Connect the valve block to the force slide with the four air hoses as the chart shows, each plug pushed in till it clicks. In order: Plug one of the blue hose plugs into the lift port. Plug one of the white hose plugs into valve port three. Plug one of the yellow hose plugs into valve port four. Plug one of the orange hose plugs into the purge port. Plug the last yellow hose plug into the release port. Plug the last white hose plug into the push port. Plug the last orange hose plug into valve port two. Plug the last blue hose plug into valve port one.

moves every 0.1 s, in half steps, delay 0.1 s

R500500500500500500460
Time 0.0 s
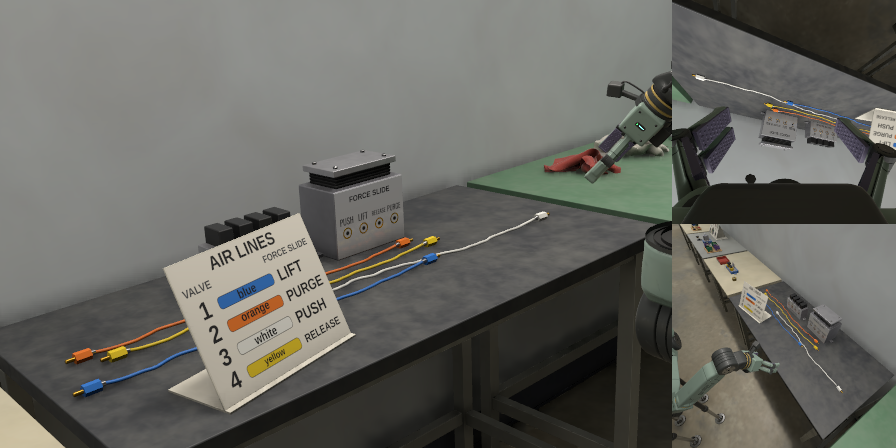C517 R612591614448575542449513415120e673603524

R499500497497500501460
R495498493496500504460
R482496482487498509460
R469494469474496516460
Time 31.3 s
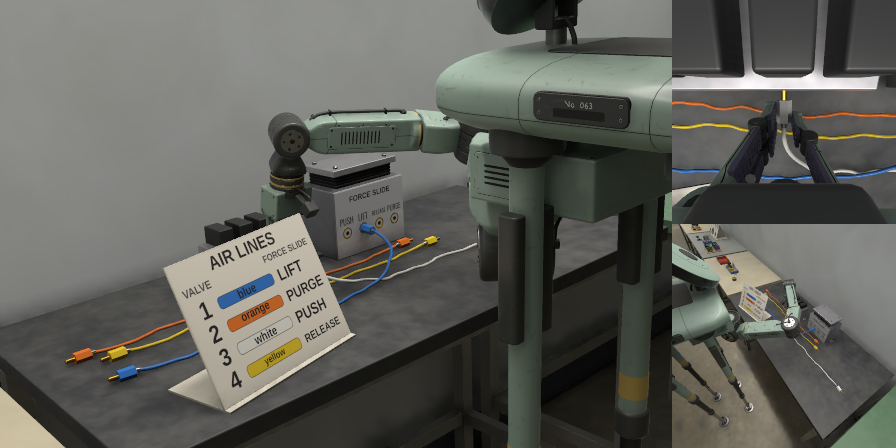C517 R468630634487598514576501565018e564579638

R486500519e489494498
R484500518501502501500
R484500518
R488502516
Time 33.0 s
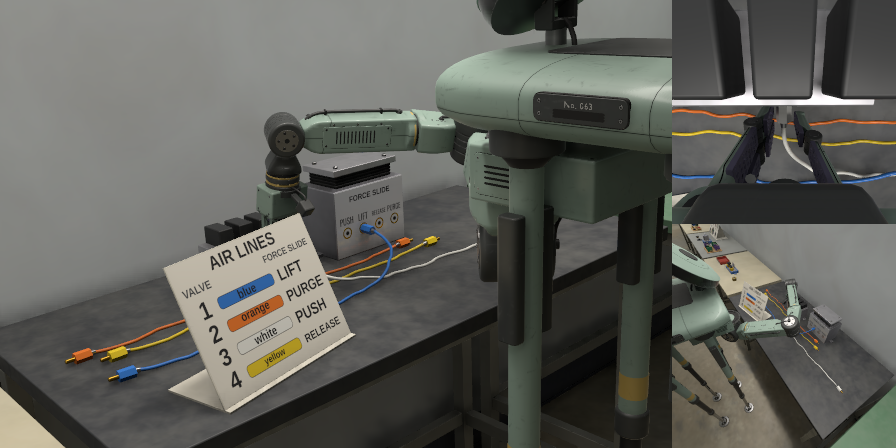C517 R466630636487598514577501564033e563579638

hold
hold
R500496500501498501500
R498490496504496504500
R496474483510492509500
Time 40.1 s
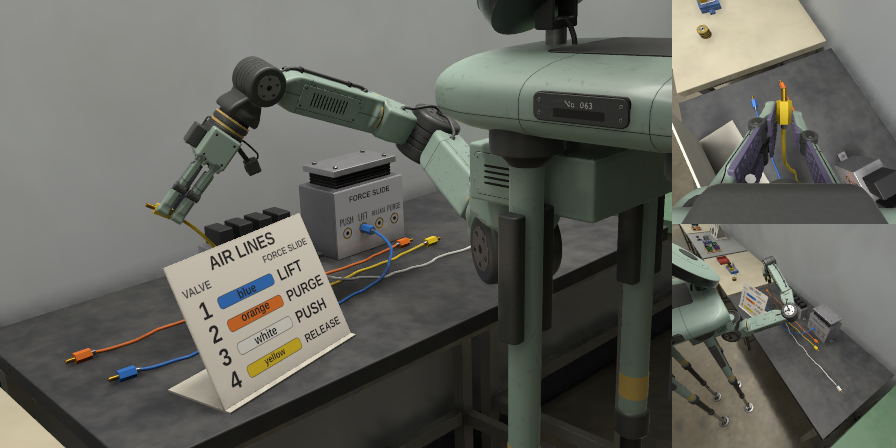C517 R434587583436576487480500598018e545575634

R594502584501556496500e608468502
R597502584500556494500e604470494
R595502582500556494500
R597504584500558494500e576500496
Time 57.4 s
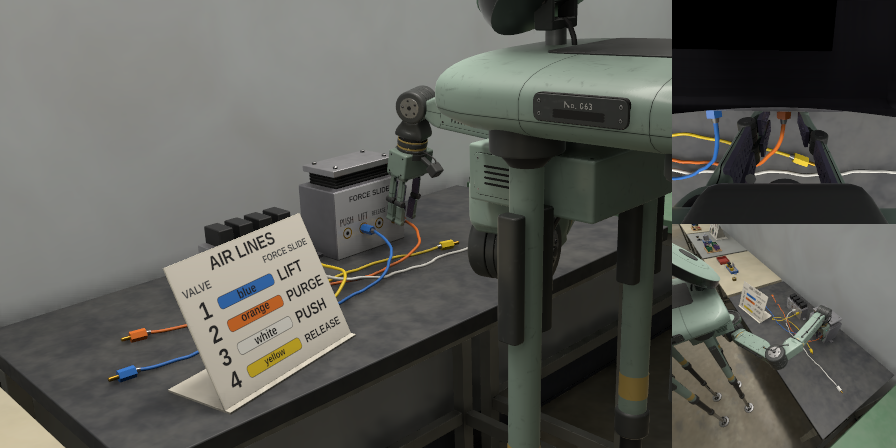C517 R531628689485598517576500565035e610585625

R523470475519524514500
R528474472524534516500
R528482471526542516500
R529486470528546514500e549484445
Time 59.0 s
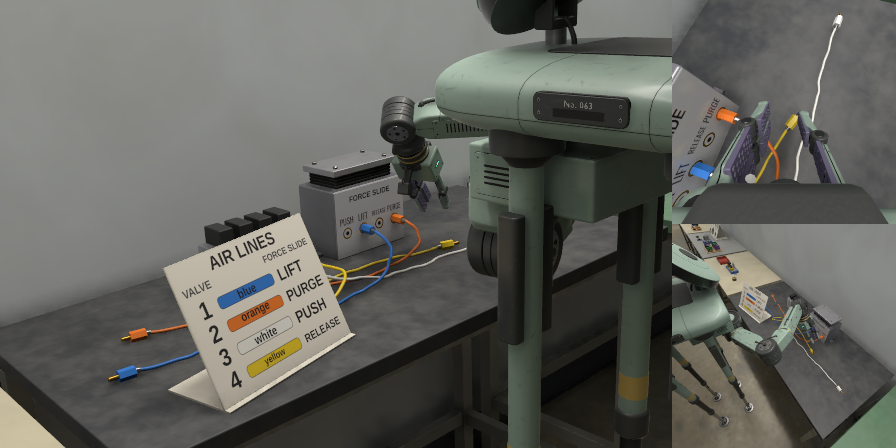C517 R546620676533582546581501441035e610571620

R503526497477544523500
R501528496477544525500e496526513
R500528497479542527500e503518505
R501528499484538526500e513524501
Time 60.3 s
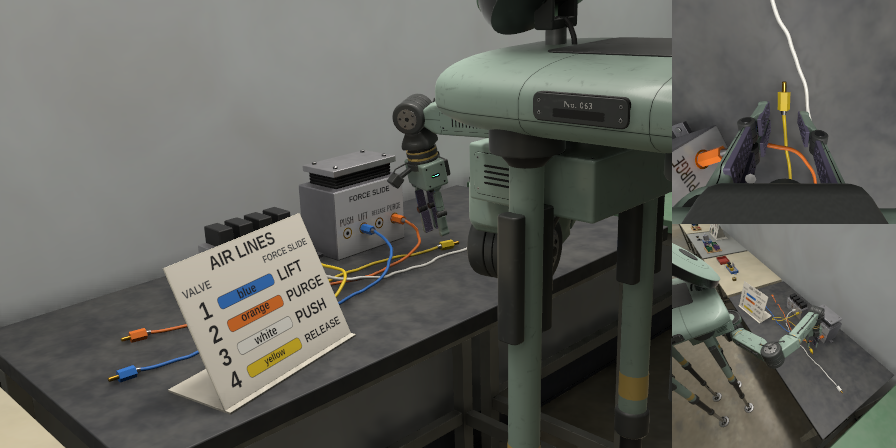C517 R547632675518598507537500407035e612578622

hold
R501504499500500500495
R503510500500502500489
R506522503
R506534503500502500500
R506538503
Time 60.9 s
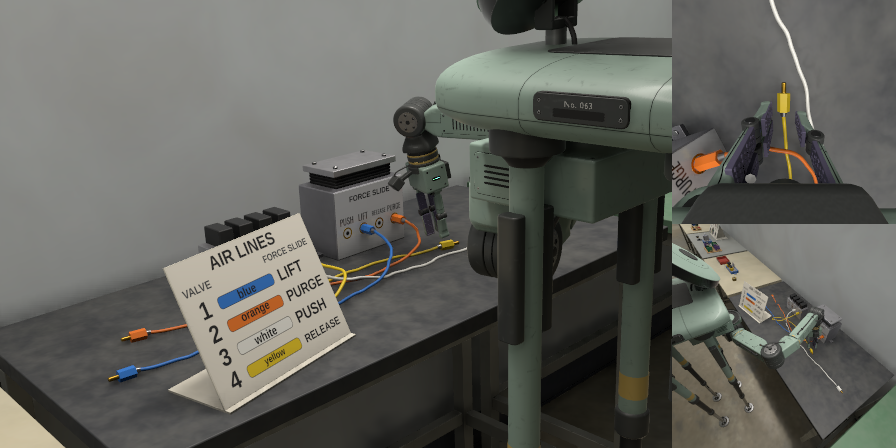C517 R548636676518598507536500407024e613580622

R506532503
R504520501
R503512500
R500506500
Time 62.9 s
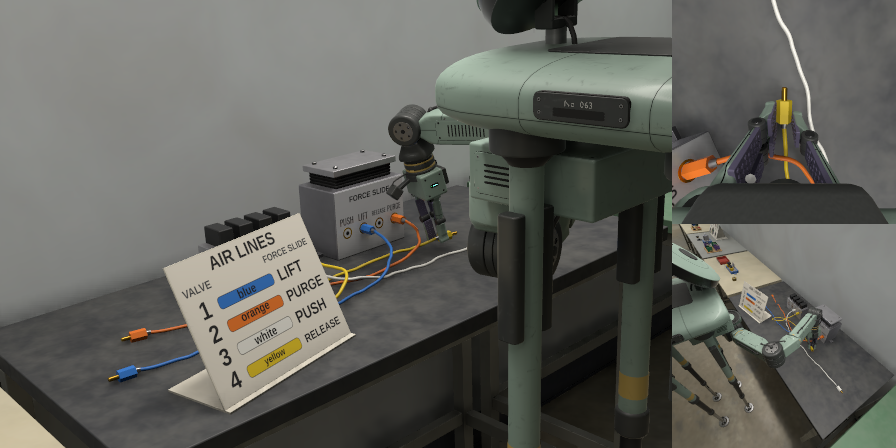C517 R547636675525596511540500408018e610577623

R490458496514462475500e481454491
R490458496517458475500e488454487
R490460496518456476500e496460483
R490462496517456481500e510478482
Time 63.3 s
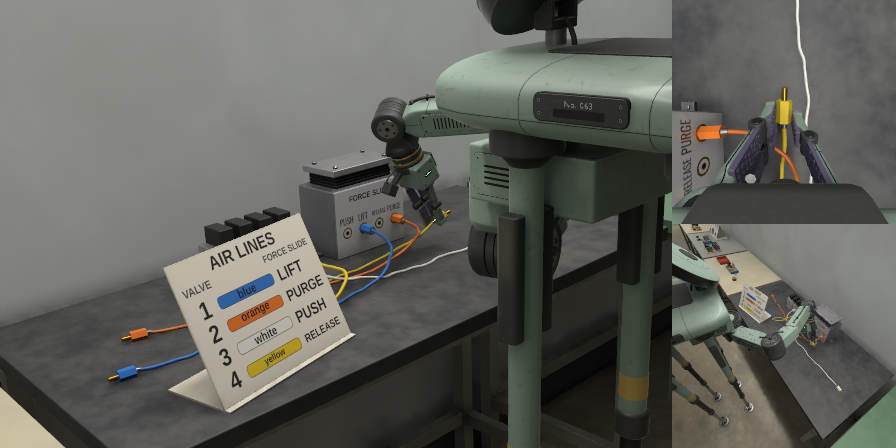C517 R545625674536587533566500425018e606566620

R490466496516456485500e522506487
R490476496515454489500e535516485
R488484495511450494500e543512476
R487492494505448497500e549512469
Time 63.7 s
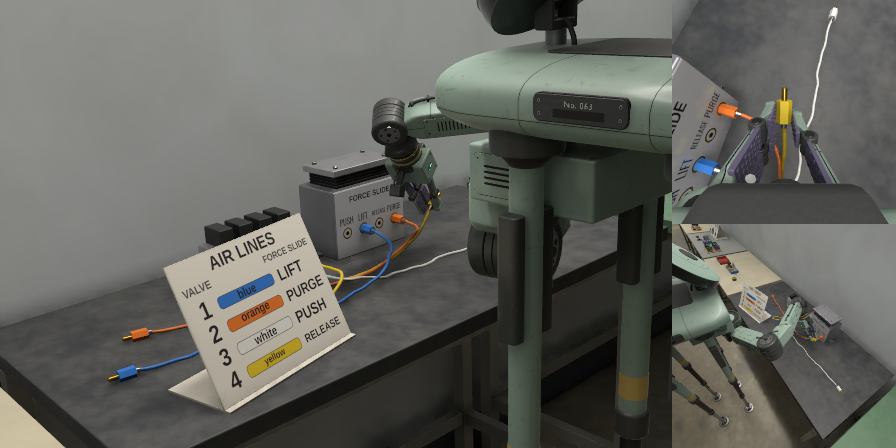C517 R542619674530578554588500452018e613567616

R485496492503448500500e552520466
R485500492499448501500e555530466
R485502492496448502500e552536469
R485504492492448500500e545538473
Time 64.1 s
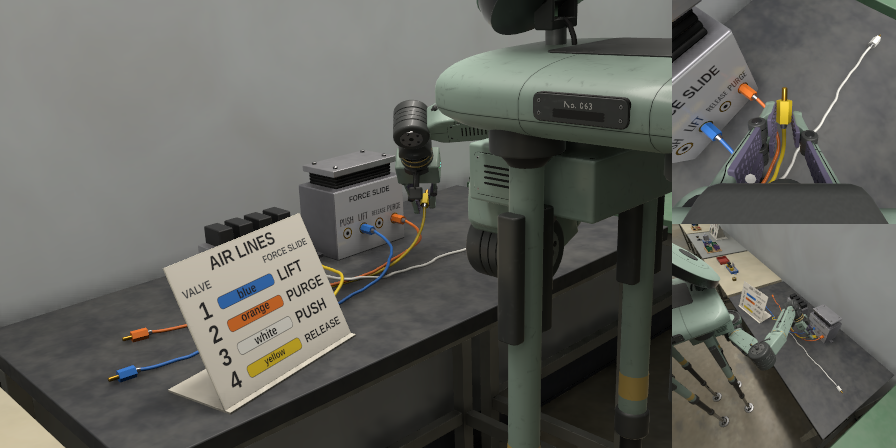C517 R539618672507578562599500489018e624573610

R486508495486450501500e532538483
R484512497479454497500
R483514498474456496500
R482516500473456492500
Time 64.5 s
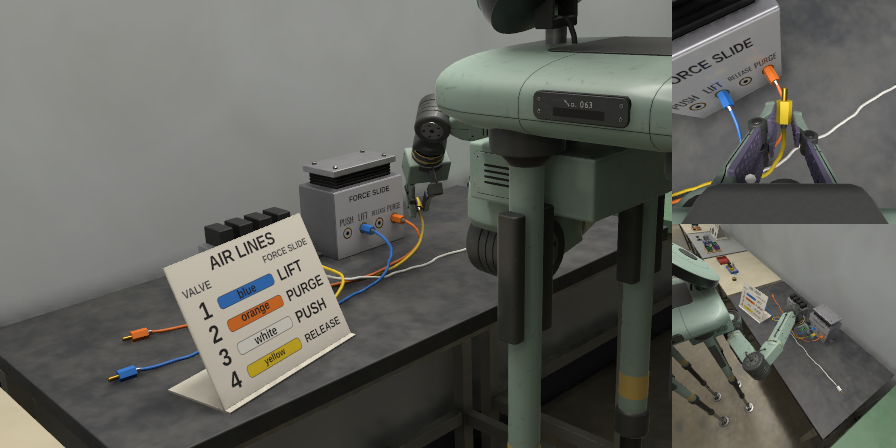C517 R536620671487585551597500525018e628580608

R482516500472456489500
R483518501474458487500
R482518502477462487500e464502535
R482520505481470486500
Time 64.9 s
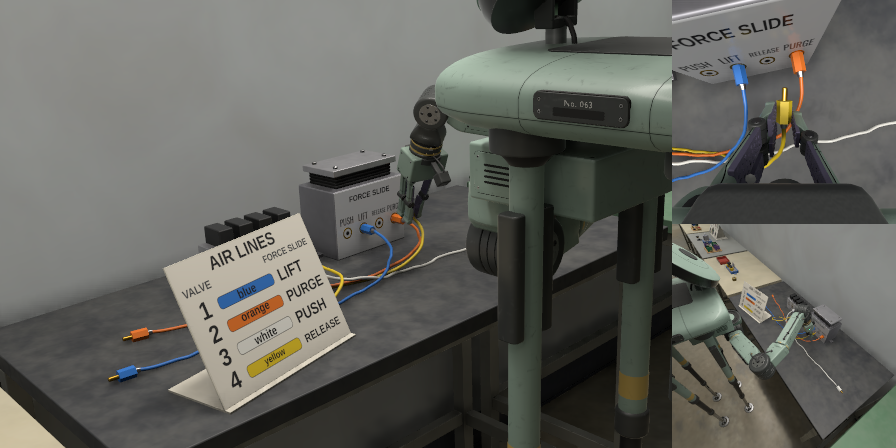C517 R532623671481594528584501554018e622583615

R482522511484480485500
R484520515487488488500
R487520515491496492500
R491512510497500495500
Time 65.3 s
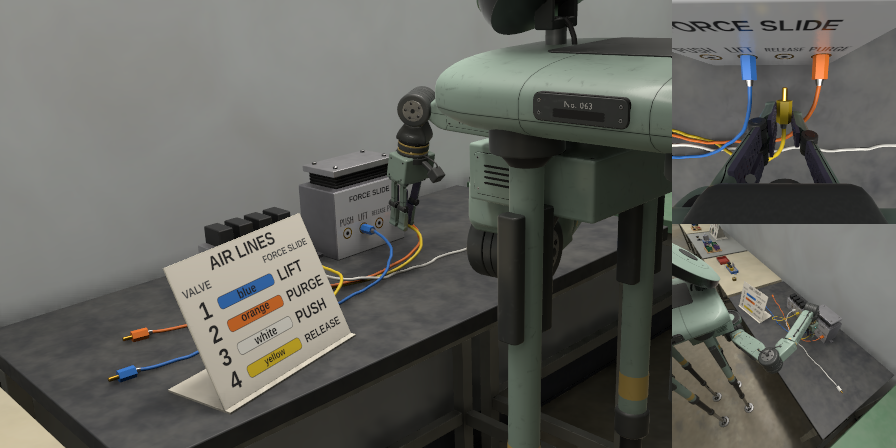C517 R529628673488598514576500565018e614583622

R495506506
R497502503499500499500
hold
hold
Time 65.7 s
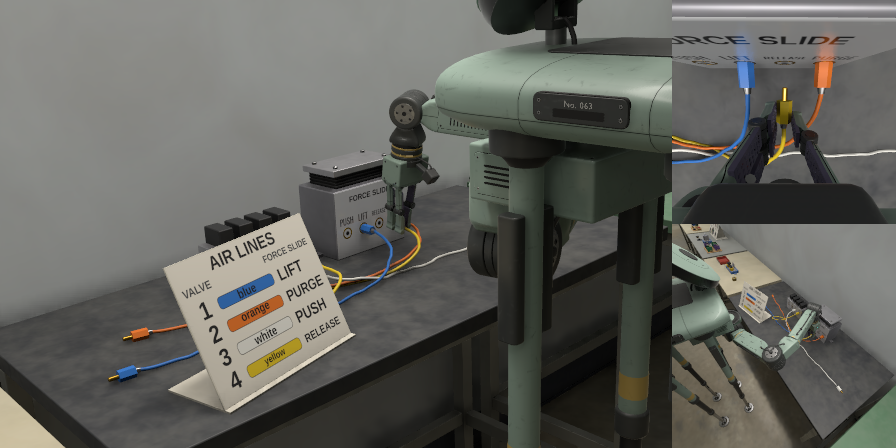C517 R528629675489599513576500565018e612583623

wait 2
R500500503
R496500507500498500500
R490502515
R484504518500496500500
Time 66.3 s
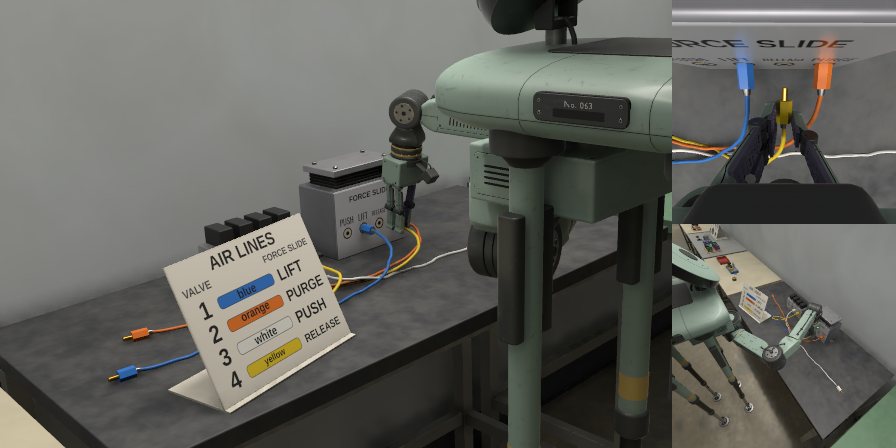C517 R527629675489599513576500565018e612583624

R483504519
R486502519e484496509
R488502516e485494508
R487500515
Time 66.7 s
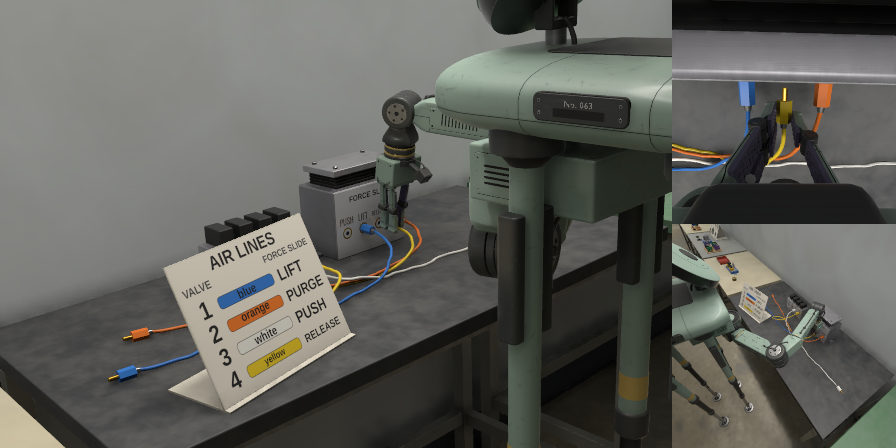C517 R524630680489599512575500566018e607583627

R487500515
R487500518
R486500519
R486500519501500501500
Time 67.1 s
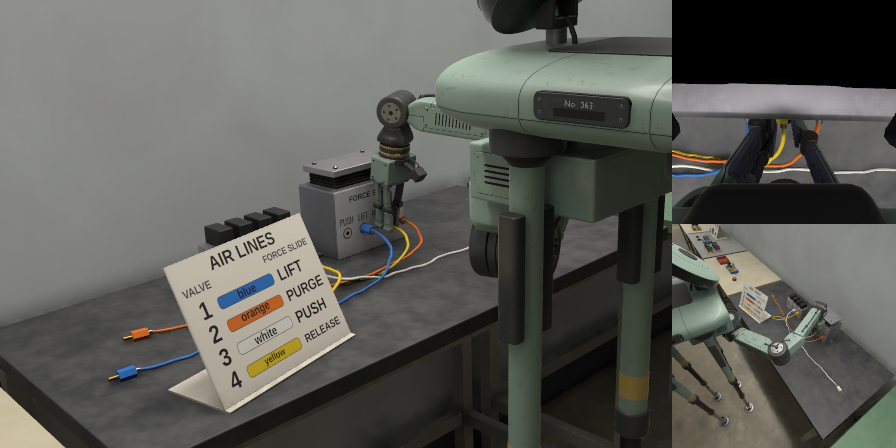C517 R521630682490599511575500566018e603583629

R486500519
R490500515
R488500513
R489500512
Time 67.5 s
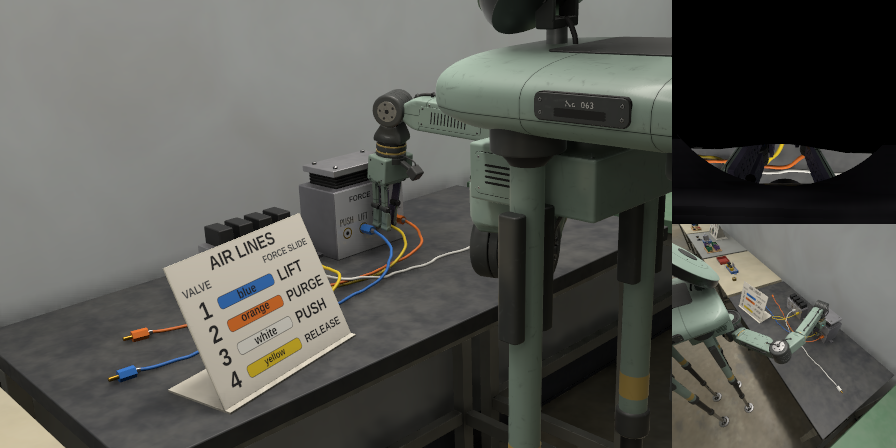C517 R521630683490599510574500567018e602584629

R495500506
R500500500
R501500499
hold
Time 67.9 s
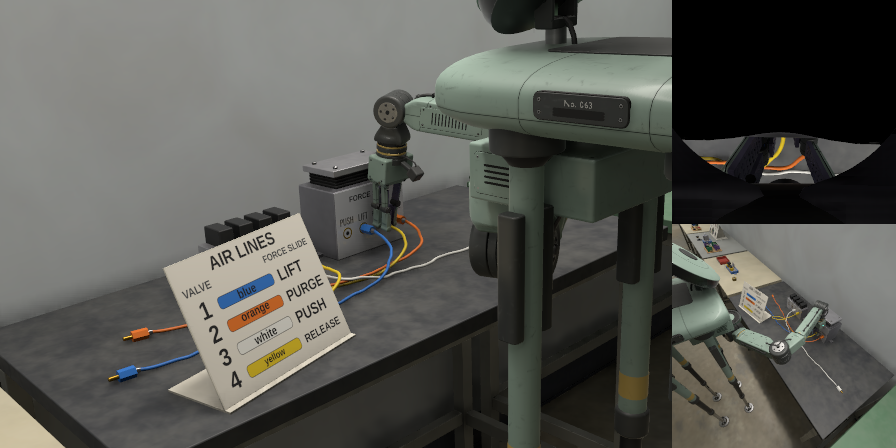C517 R521630683490599512575500566018e603584629

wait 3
R501498499
hold
hold
R503498497500500500518
hold
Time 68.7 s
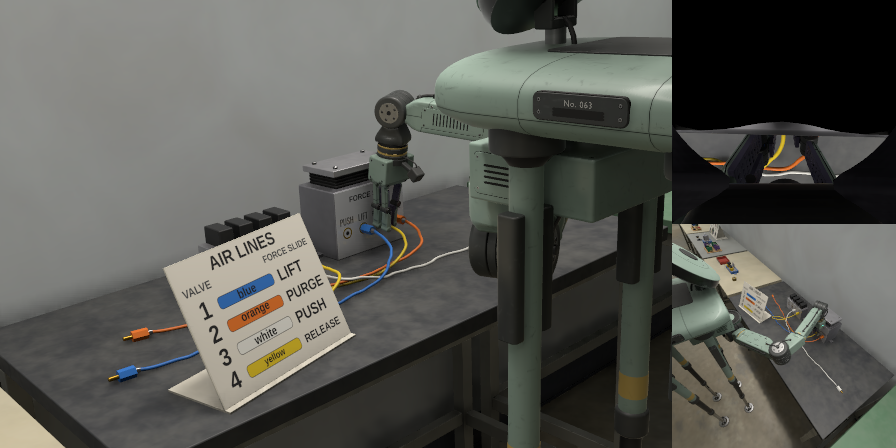C517 R521630683489599512575500566018e603584629

hold
hold
hold
hold
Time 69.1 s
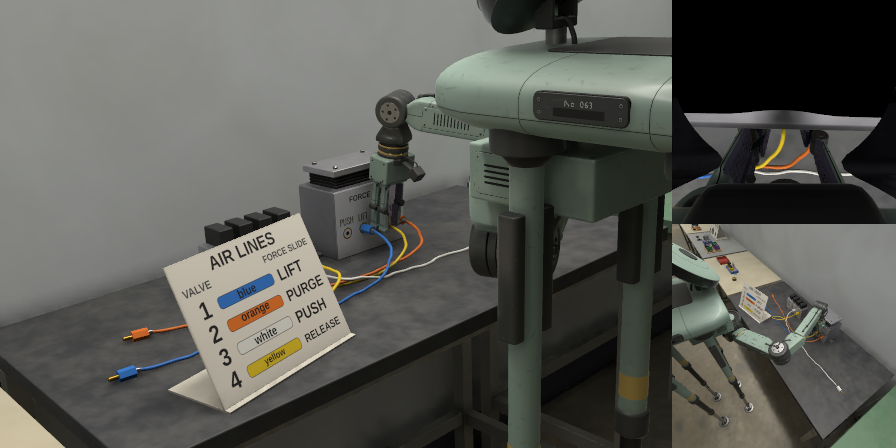C517 R521630683489599512575500566036e604584628

R500498500501500501500
R501494499
R507486495504502504500e515490489
R515476492509504508500e529486480
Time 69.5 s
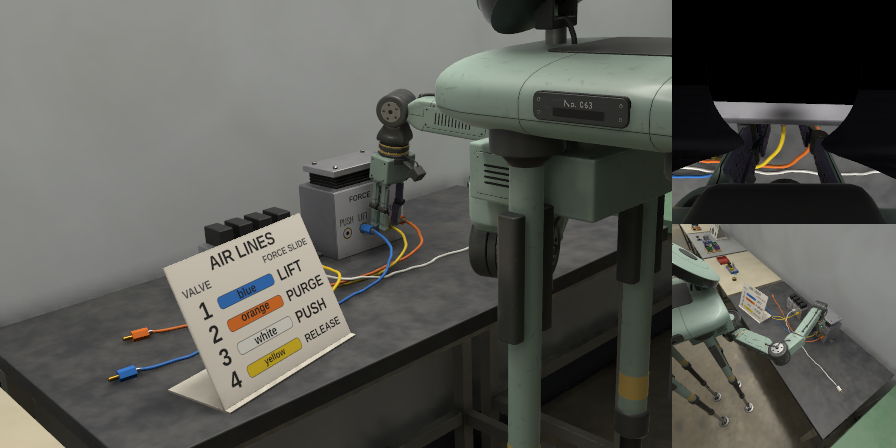C517 R522629682488598514575500566036e605583627

R531468493515510513500
R548468497521518516500
R567472503525528517500
R578478508528534520500
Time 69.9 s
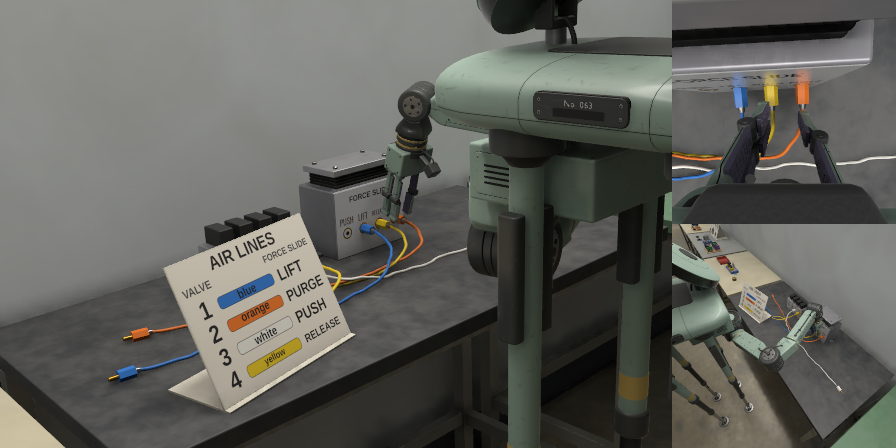C517 R529623681481594527581500558036e615582621

R586482512532540518500e581510422
R589486515532542515500e569508422
R590488522529544510500e554506433
R588490530523546507500e534502453
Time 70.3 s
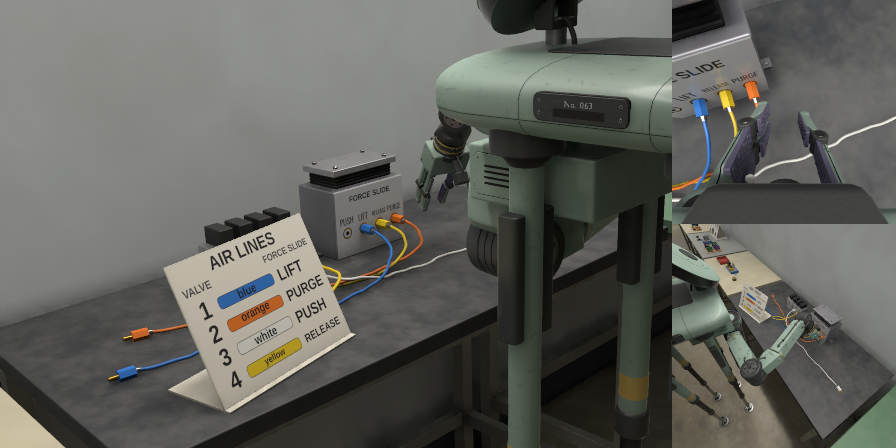C517 R550619685484581556596500527036e635585602

R587494540519550503500e514492475
R586498550510554501500e499488499
R585500558506556500500e487484515
R581502559501554499500e476480527
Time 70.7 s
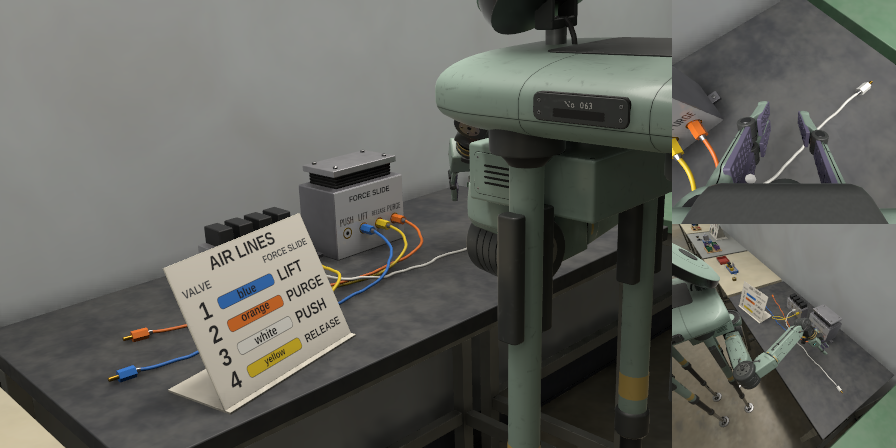C517 R569618695506575566599501489036e636583600

R582504555496554499500e471482533
R578510548487552502500e468490539
R574518540479548508500e468498539
R570524533471542514500e468504539
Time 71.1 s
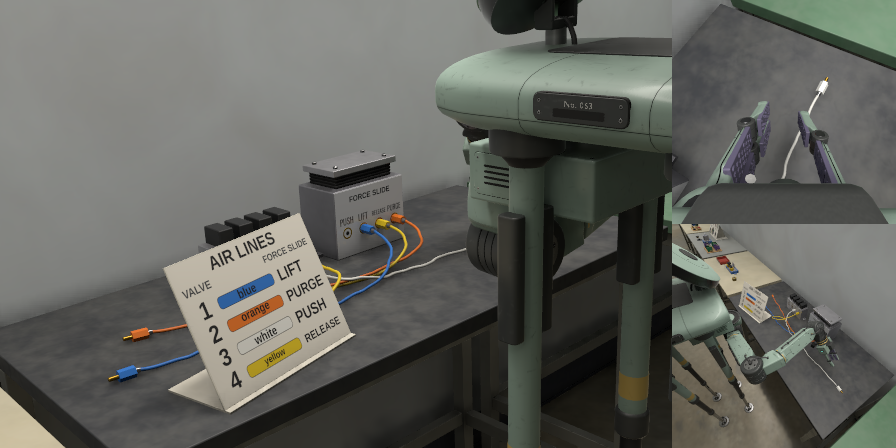C517 R586620706527581552588501453036e629581607

R568530526469540520500e470510537
R565530523467538525500
R562530521470536524500
R553530518476532524500
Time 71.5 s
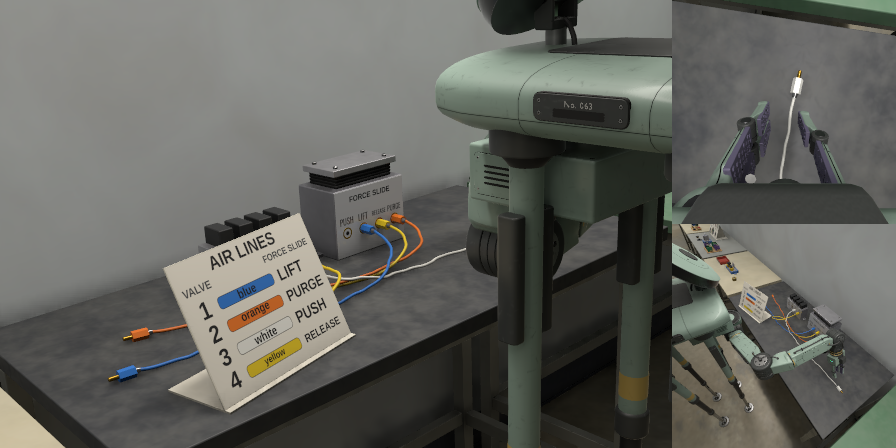C517 R600627711523594524571500430036e622585615

R542528516483524519500
R529524513489516512500
R515518508495508506500
R506512503
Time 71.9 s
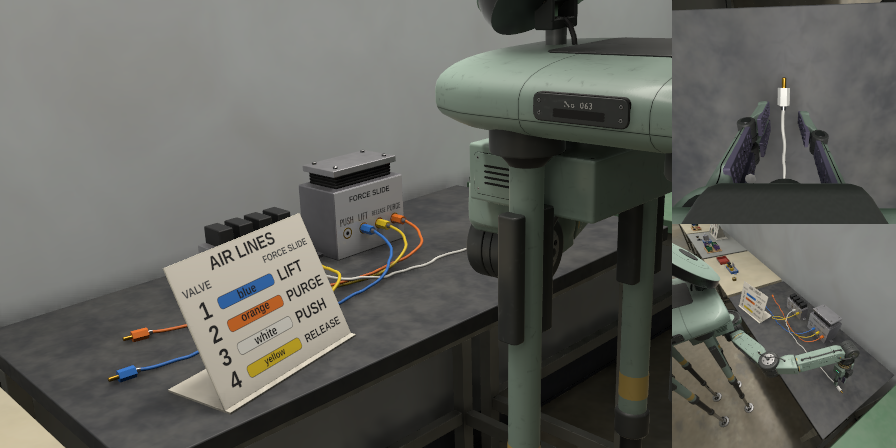C517 R607632714515598512561500421036e618589620

hold
R501500501
hold
hold
hold
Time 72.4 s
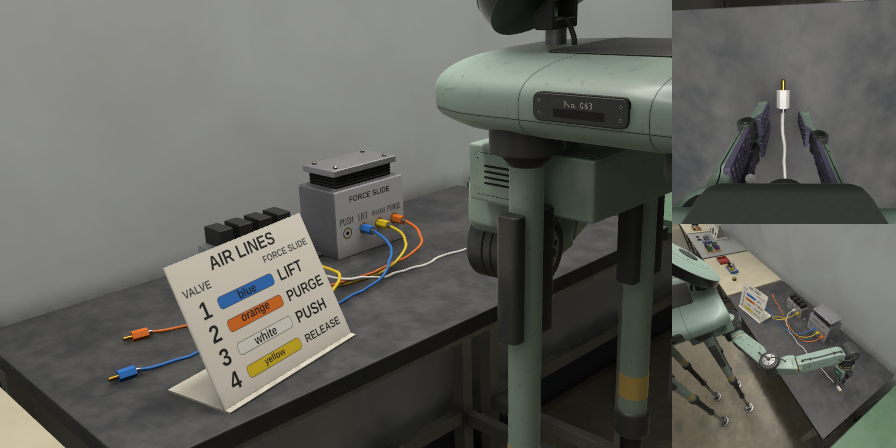C517 R607632714515598512561500421036e618589620

hold
R501506501
R503512503
R506526505500502500500
R507534507
R506536508e499512504
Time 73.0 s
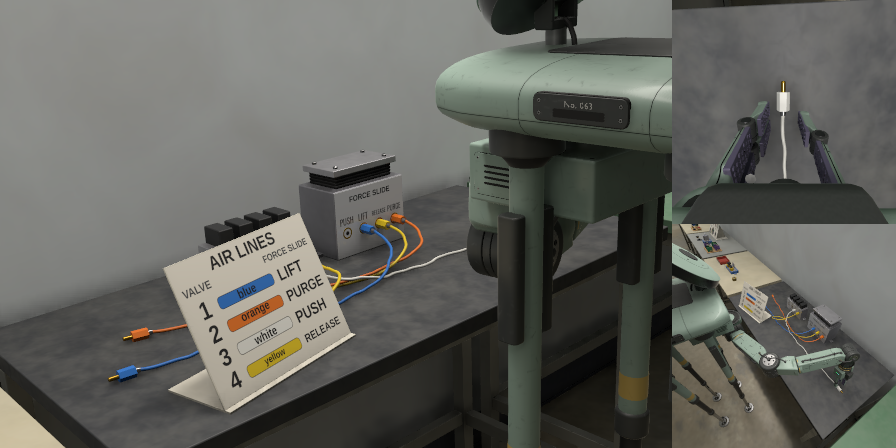C517 R608636715515598512560500420036e618592621

R505532507e499508504
R503520503
R503512500
hold
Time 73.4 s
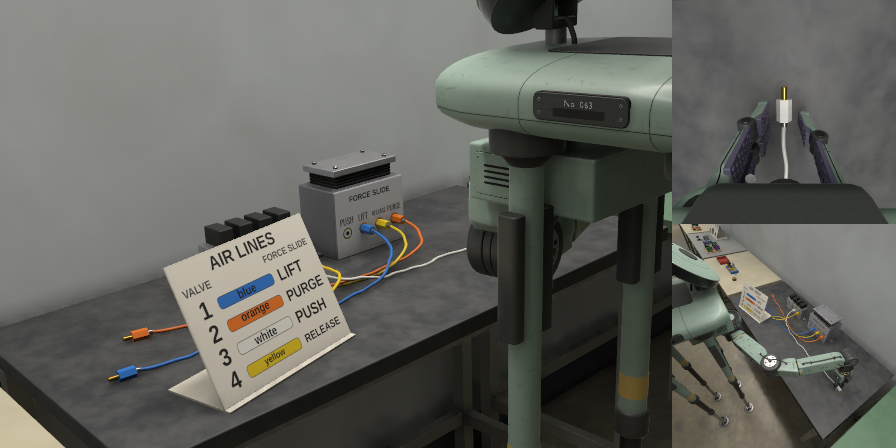C517 R609642716515598512560500420036e618593621

hold
R500504500499500499464
hold
hold
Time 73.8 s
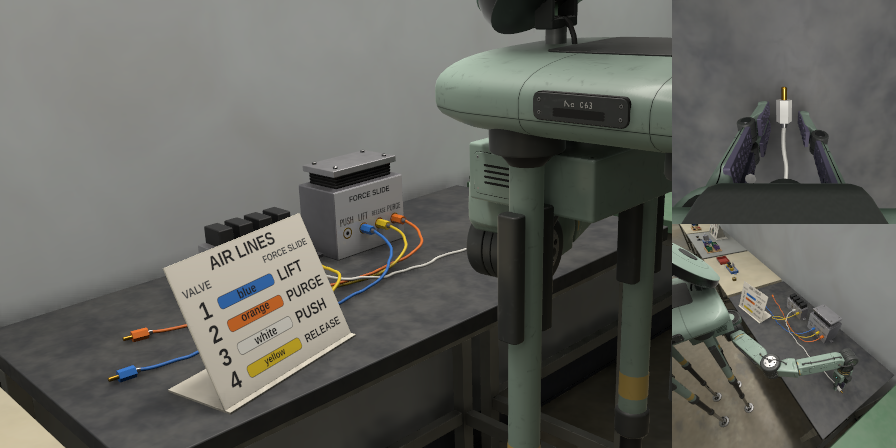C517 R609642716515598512561500420032e618593621

hold
hold
hold
hold
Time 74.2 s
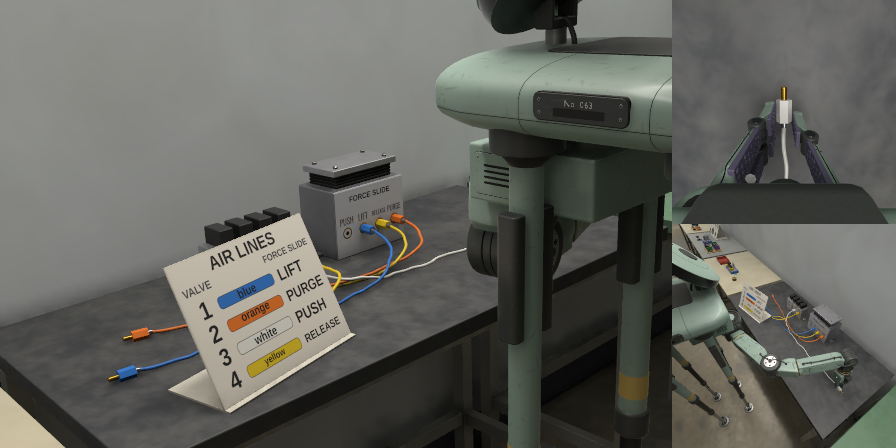C517 R609642716515598512561500420018e618593621

hold
hold
hold
R501498499
R500492497501500499500
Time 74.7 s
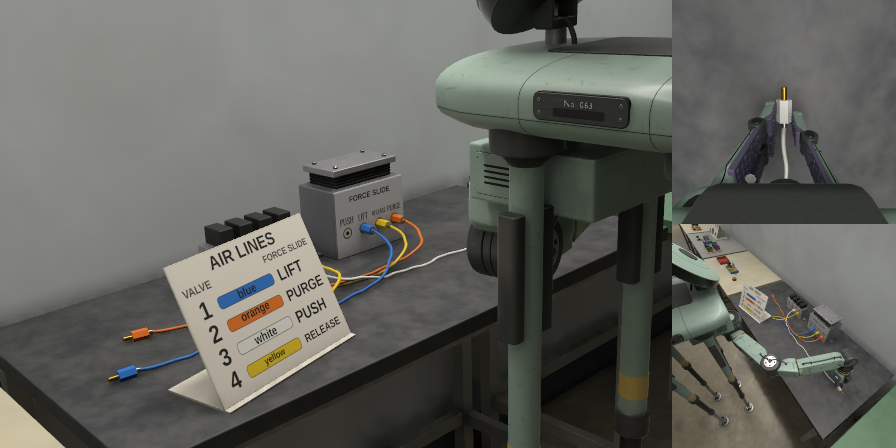C517 R609642716515598512561500420018e618593621

R494478495505498494500
R485464490509494490500
R471452482513488482500
R458448475517482478500
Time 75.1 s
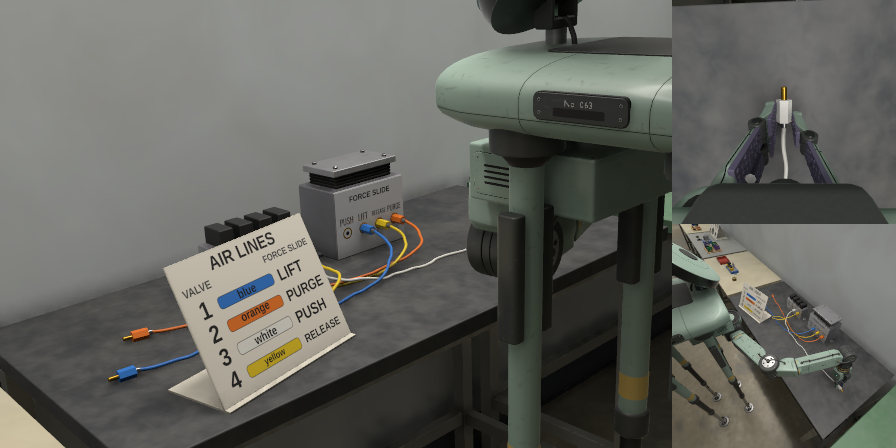C517 R608638715519597516562500422018e620591619

R443446468523474475500e530458460
R435448461527468476500e531458456
R431450457528466477500e530462454
R425454455527464479500
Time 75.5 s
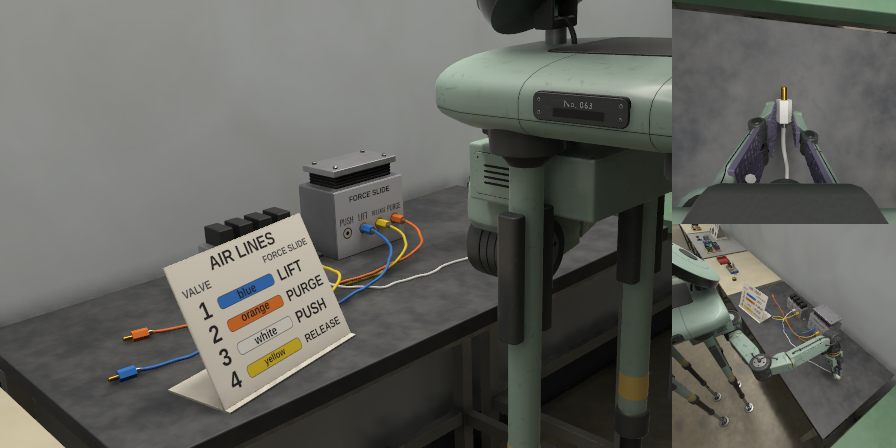C517 R594625707532586540577500437018e628581608

R417464452522460485500
R409476446515456492500e522492469
R403488440507452498500e518496473
R400496438500450500500e513502482
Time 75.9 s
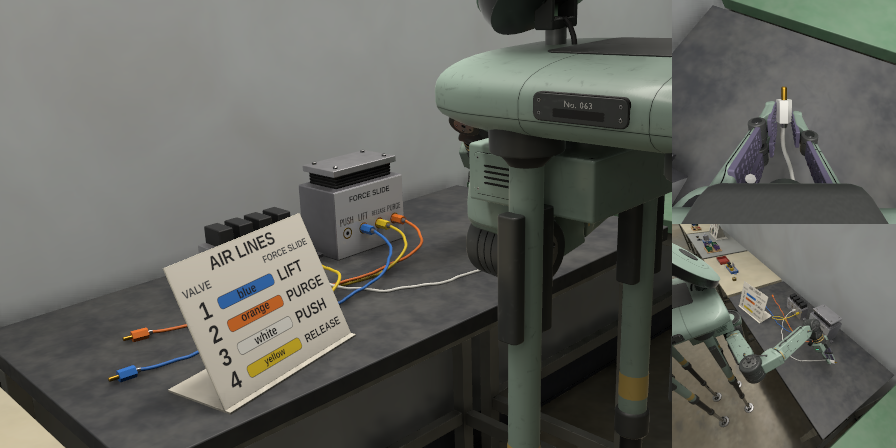C517 R576618696525575561593500463018e633578602

R396500436497448500500e511512491
R393500434496448502500e504512498
R393502434493448502500e500512506
R397502438492450500500e494508513
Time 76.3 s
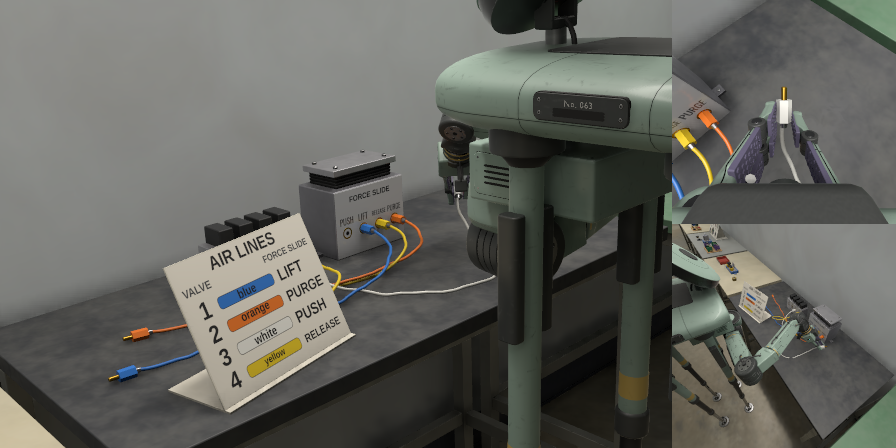C517 R557618683503576565600500495018e634580600

R399506439487450499500e484506524
R405510442481454497500e474504535
R412514445474458493500e459500549
R415520448468458488500e444496560
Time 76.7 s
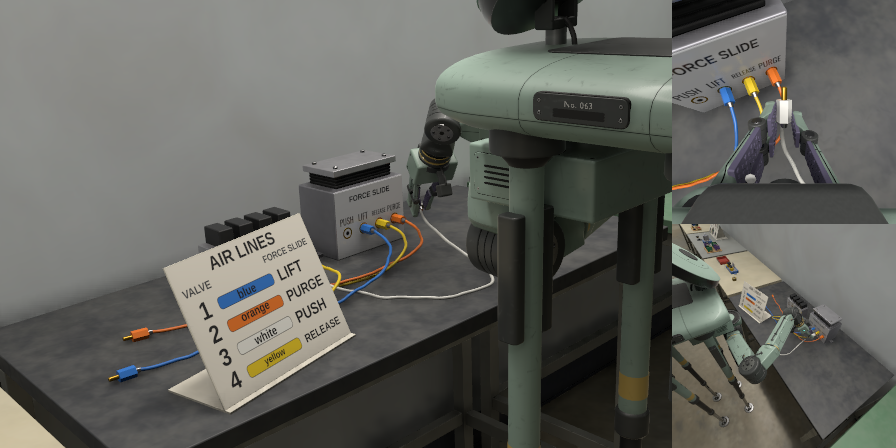C517 R536619670483581556595499530018e631580605

R418522454465460485500e433490563
R427522462468466482500
R439524475472474483500
R451524489478482486500
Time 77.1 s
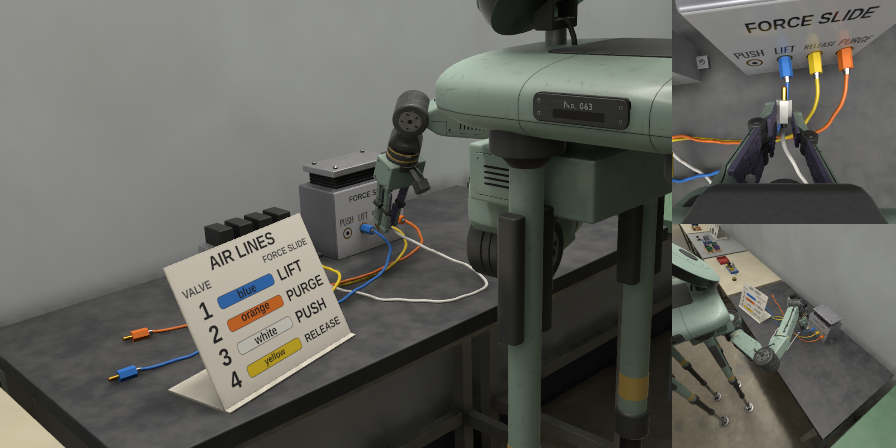C517 R517624659481594527581500558018e613578621

R465524501484490488500
R479520508491496492500
R489512509496500496500
R495506506
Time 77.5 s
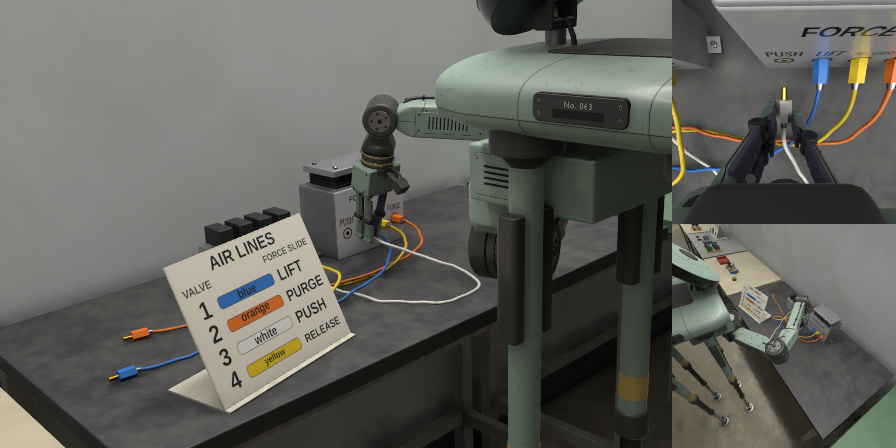C517 R510628659487598516577500564018e605579626

hold
R500502500500500500500
R500500500
hold
hold
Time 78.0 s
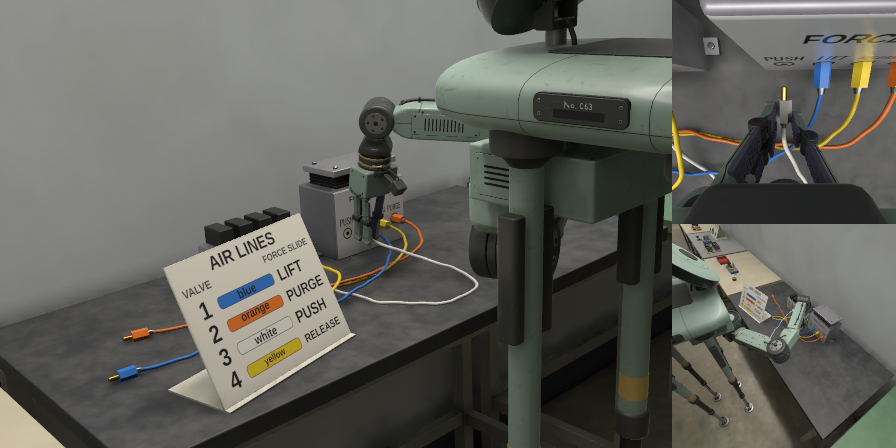C517 R510629660488598515577500563018e604579627

hold
R497500503
R496502507
R491502513499498499500
R487502518e481498510
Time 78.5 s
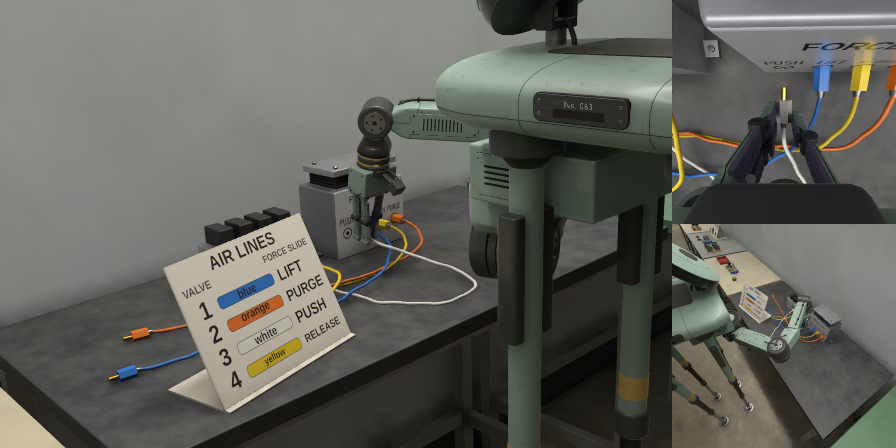C517 R509630661488598514577500564018e603580628

R484502518e482496508
R485502516e485500508
R488500516e485502508
R488500516e486500506
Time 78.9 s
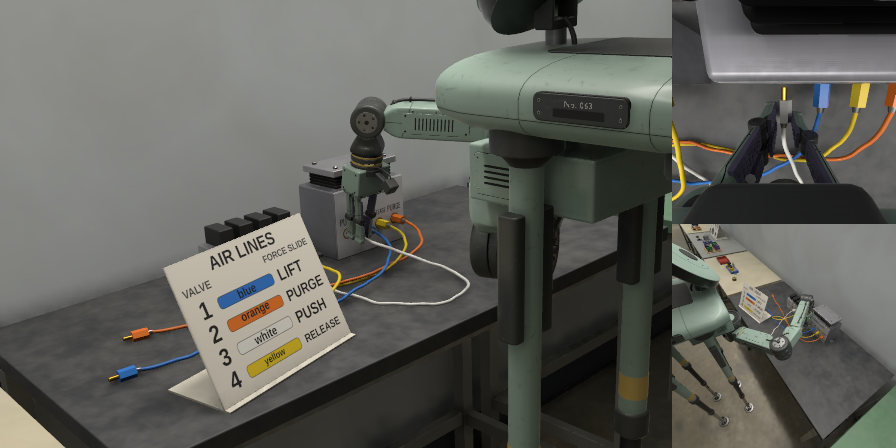C517 R506630665488598514577500564018e599580630

R487500515e486500506
R487500518501500501500e486500506
R486500519
R486500519
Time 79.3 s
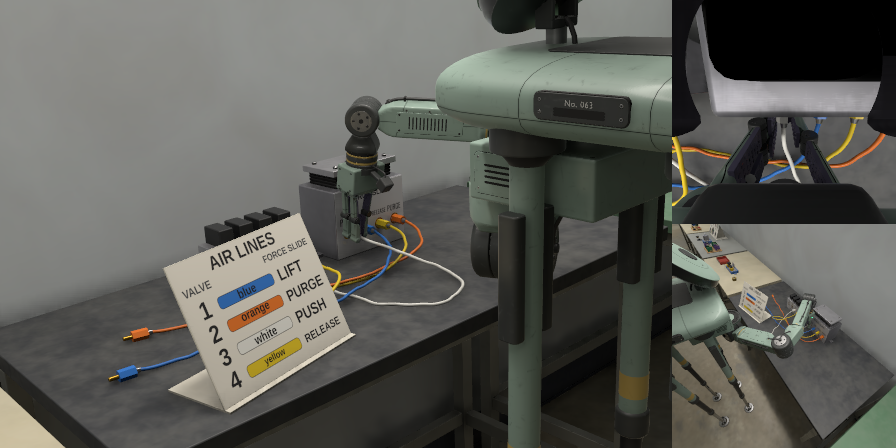C517 R504630667489599513576500565018e596580631

R486500519
R488500516
R490500515
R489500512
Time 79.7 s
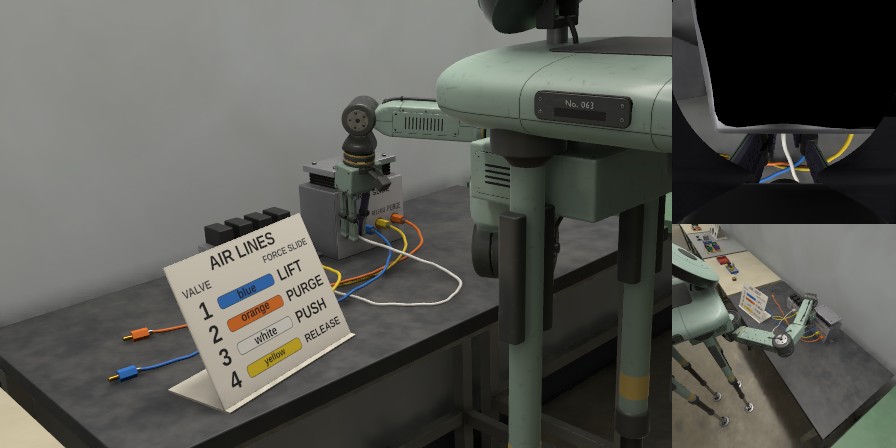C517 R503630668490599512576500565018e594580632

R495500506
R500500500
R501500499
hold
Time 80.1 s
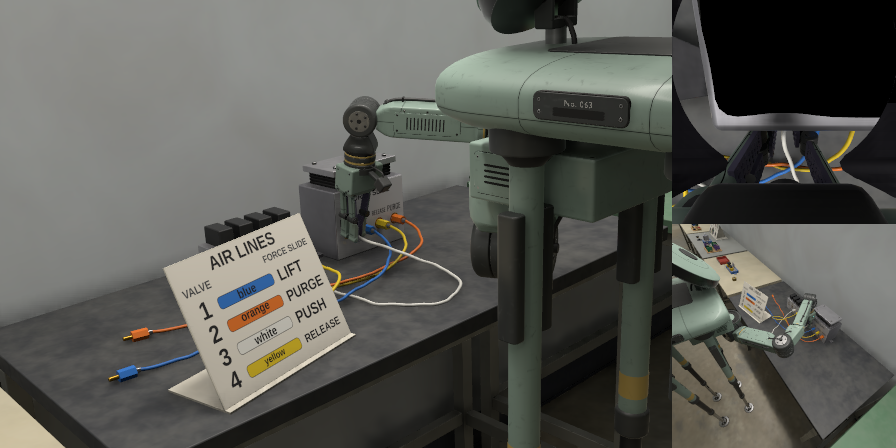C517 R503630668488598514576500565018e596580631

hold
R500498500500500500518
hold
hold
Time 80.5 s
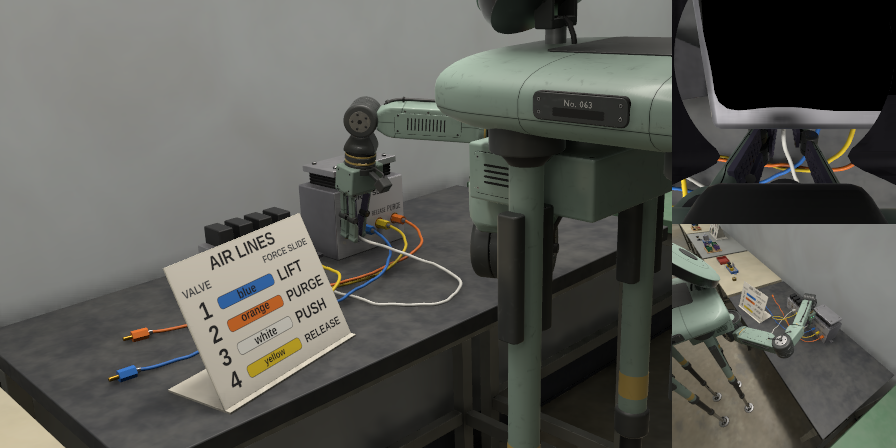C517 R503630668488598514576500565020e596580631

hold
hold
hold
R501498499501500501500
